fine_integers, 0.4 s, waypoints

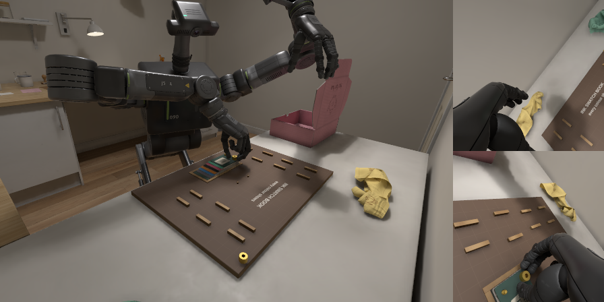R 449 58 804, 0 -1 -100, 62 79 -1, 19, tips 14 30 125, 23 63 125, 7 64 126, -10 41 65, -22 39 59. L 542 209 1067, 0 0 -100, -100 0 0, 96, tips 15 12 123, 21 -106 124, 4 -106 125, -13 -107 122, -28 -104 102. Camera 1016 -289 1121, -79 44 -42, 47 88 4
44934,5823,80449,-10236,-29682,97,1885,1446,2952,12459,2336,6319,12544,663,6355,12551,-986,4089,6492,-2162,3937,5923,54186,20933,106667,22205,-22171,-12,9600,1505,1201,12308,2108,-10565,12424,398,-10619,12530,-1253,-10691,12154,-2813,-10436,10222

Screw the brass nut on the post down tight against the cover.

45125,5807,80443,-113,-31374,143,1883,1460,2939,12459,2332,6312,12545,665,6354,12550,-985,4057,6621,-2114,3943,5940,54154,20923,106731,22209,-22186,-8,9600,1505,1202,12308,2108,-10565,12424,399,-10619,12530,-1253,-10691,12154,-2813,-10436,10222
